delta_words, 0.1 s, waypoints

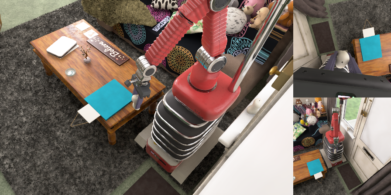R 13 1033 741, -13 99 -5, -41 -1 91, 40. Camera 1871, 5 80 60, 100 -7 0

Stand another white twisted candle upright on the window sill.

R right 49 up 32 near 52 tipnear 1 ccw 10 tipright 1 close 27
